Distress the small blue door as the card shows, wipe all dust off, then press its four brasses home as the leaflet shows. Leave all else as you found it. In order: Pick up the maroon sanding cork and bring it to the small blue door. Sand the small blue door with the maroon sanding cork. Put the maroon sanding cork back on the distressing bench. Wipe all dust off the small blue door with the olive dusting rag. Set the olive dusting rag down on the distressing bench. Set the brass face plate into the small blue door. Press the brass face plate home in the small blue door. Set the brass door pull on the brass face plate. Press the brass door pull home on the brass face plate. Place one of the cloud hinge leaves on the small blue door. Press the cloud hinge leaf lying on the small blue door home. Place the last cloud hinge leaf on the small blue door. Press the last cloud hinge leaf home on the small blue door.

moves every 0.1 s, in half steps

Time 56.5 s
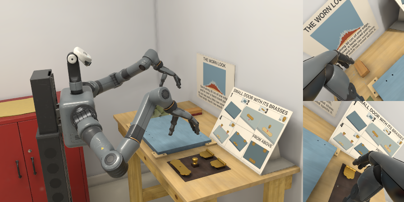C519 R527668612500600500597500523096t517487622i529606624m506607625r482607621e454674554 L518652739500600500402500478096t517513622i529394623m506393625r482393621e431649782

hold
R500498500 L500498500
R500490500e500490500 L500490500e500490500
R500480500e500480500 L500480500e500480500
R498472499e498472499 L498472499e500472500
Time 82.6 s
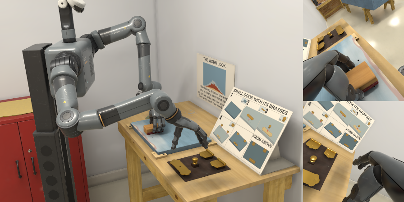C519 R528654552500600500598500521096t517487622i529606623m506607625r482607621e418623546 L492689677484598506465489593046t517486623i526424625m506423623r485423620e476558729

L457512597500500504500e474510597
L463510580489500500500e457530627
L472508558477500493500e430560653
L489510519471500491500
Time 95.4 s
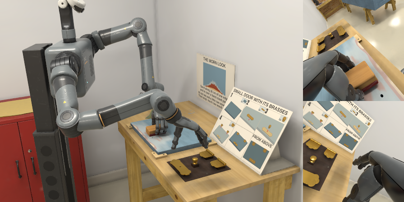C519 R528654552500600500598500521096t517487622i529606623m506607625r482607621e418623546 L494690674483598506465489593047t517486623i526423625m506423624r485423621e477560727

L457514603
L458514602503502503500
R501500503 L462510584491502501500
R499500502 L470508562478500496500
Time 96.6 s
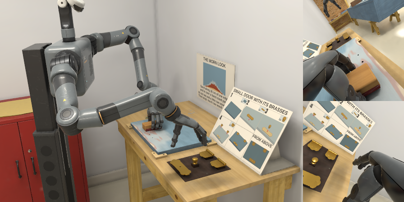C519 R528653554500600499598500522096t517487622i529606623m506607625r482607621e418623546 L492691684491598485465511593048t516492624i526428624m506427623r485427620e465575760

L491506512505500504500t505453487i498520494m500510497
R500500504 L490504515i498523494
R501492515 L492506516t504456488r501506499
R504494512
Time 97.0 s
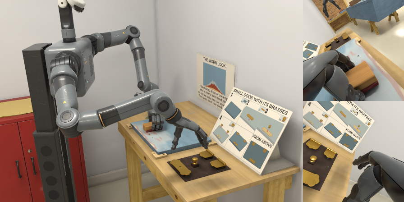C519 R528654552500600500598500521096t517487622i529606623m506607625r482607621e418623546 L490691685489599487465509593048t516489624i526426624m506425624r485425621e464575761

R504502501
hold
R500504496
R498500499 L499504502
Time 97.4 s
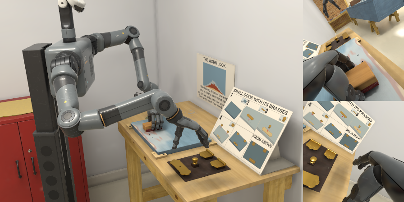C519 R529654553500600500598500522096t517487622i529606623m506607625r482607621e418623546 L490691686489599487464509593048t516490624i526426624m506425624r485425621e463575762

R498498499
L500506500t502474496i499513497m500507498r500504499
Lt500498500i500501500m500501500r500501500
Lt500501500i500499500m500499500r500499500
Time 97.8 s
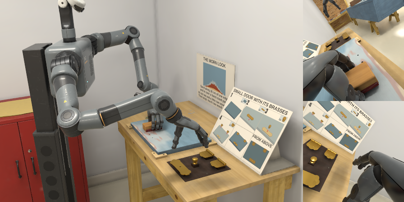C519 R529654553500600500598500522096t517487622i529606623m506607625r482607621e418623546 L490691686489599487464509593050t516491624i526426624m506425624r485425621e464575762

Li500498500m500498500r500498500
R500500500 Lt500501500i500498500m500497500r500497500
Lt500502500i500498500m500497500r500497500
Lt500506499i501492500m500492500r499492500
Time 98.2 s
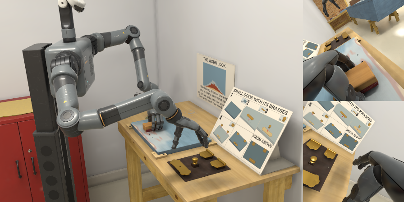C519 R529654552500600500598500522096t517487622i529606623m506607625r482607621e418623546 L490691686489599487464508593054t516492624i526423624m506422624r485422621e465574761

Lt501507499i501488500m500490500r499491500
L499502502t501506500i501492501m500493501
L499502502t501504500
Lt500502500
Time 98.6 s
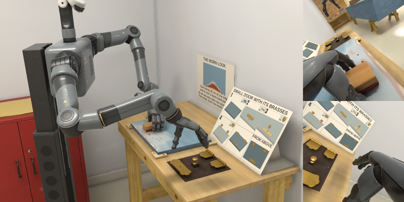C519 R529654552500600500598500522096t517487622i529606623m506607625r482607621e418623546 L491692686489599488464508593066t517495623i527413625m506413625r484413621e465574760

R501500503 Lt500501500i500501500
R501500503 Lt500500501
hold
hold
L499494497507502503500t499495500i500504500m500505500r500505500
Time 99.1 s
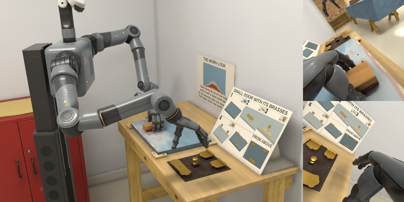C519 R529654553500600500598500522096t517487622i529606623m506607625r482607621e418623546 L490691686489599488464507593065t517494624i527413625m506413625r484413621e465574760

R500500500 L500488494515504506500t500491500i499509500m500511500r501511500
L505488493512502502500t500491500i499511500m500512500r501512500
Lt500491500i499511500m500512500r501512500
Lt500496499i500502499m500501499r500501500
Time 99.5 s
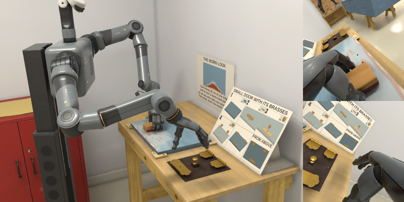C519 R529654552500600500598500522096t517487622i529606623m506607625r482607621e418623546 L491690685487599496466500594050t517490624i526424625m506424625r485425621e470566751

Lt501479496i499508498m500503498r500502499
L499498504t503463491i499515496m500506497r500504499
Lt503461490i498520496m500510497
Lt503460488i498524494m500515496
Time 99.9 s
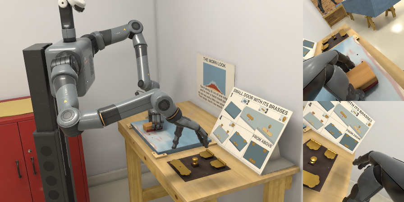C519 R529654553500600500598500522096t517487622i529606623m506607625r482607621e418623546 L491690686487599495466500594047t517486623i526423624m506422624r485423621e470566751

Lt503460488
L500500500
hold
L501502498498500499500
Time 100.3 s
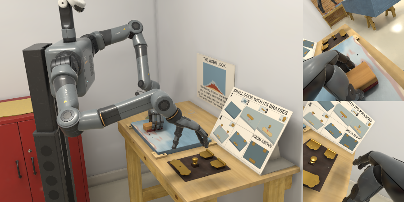C519 R529654553500600500598500522096t517487622i529606623m506607625r482607621e418623546 L491690685487599495466500594046t517486624i526424624m506423624r485424621e470566751

L503508482489500496500
L507514464479498492500
L517514442481498493500
L530516421
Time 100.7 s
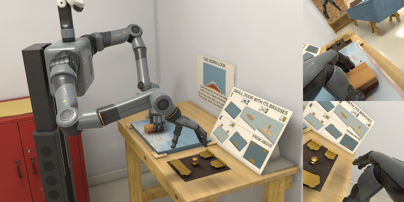C519 R528653553501600500598499522096t517487622i529606623m506607625r482607621e418623546 L493690677491598485465511593047t517488623i526425624m506424624r485425621e469572753

L538516405m500513497r500506499
L538516403
L535514406
L531512411498500499500
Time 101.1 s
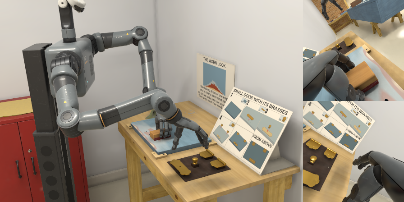C519 R529654552500600500598500522096t517487622i529606623m506607625r482607621e418623546 L502691657490599486465510593047t517488623i526425624m506424625r485425621e478573735

L524504430509500504500
L518502447522500508500
L507504481530500511500
L491510518532500512500
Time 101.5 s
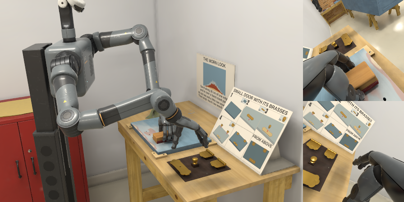C519 R529654552500600500598500522096t517487622i529606623m506607625r482607621e418623546 L505690649484599502465493594047t517488623i526425624m506424624r485425621e480568715

L475512561521500508500
L462514597
R502496511 L458514612505500504500
L459516610
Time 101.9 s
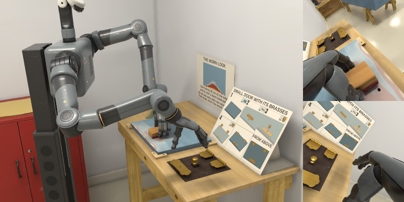C519 R528654552500600500598500522096t517487622i529606623m506607625r482607621e418623546 L499690664483598506465488593047t517488623i526425624m506424624r485425621e479562720

L458516606
L457516603
L455516603
L455514603503500503500
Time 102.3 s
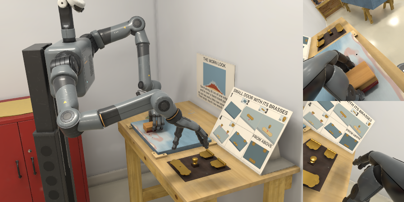C519 R529654552500600500598500522096t517487622i529606623m506607625r482607621e418623546 L491690683483598506465488593047t517488623i526425624m506424624r485425621e475559735

R500498504 L461512588490500498500
L470510563479500494500
R499498502 L492512527473500492500
L511512493474500490500e419610613
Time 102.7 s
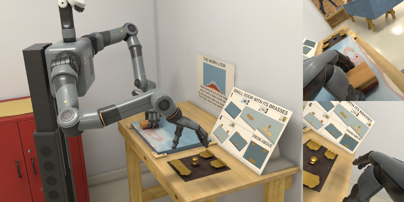C519 R529654553500600500598500522096t517487622i529606623m506607625r482607621e418623546 L486691694488599489465506594047t517488623i526425624m506424625r485425621e461571764

L530510466484498492500e481564527
L539508429493500495500
L545508404
R505508493 L542508398
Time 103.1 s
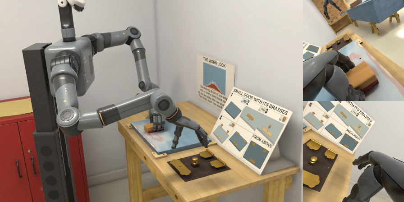C519 R529654552500600500598500522096t517487622i529606623m506607625r482607621e418623546 L494691679491598485465511593047t517488623i526425624m506425625r485425621e465576760

L538506403
R501498503 L535506406
R501498503 L535506406
L538506405
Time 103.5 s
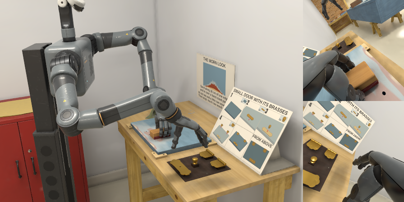C519 R528654553500600500598500522096t517487622i529606623m506607625r482607621e418623546 L502691660491598485466511593047t517488623i526425624m506424625r485425621e477574738

L534504416507500503500
L525500434521498508500
R501500503 L511500472528498511500
L493506512532500512500
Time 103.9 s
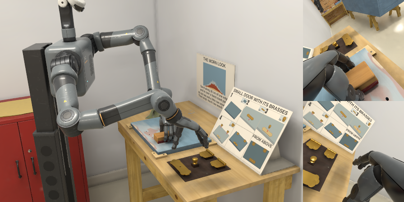C519 R529654552500600500598500522096t517487622i529606623m506607625r482607621e418623546 L506690650484599500465494594047t517488623i526425624m506424625r485425621e480570718

L478510554524500509500
L468512586
R502498505 L461514603506500502500
L457514608
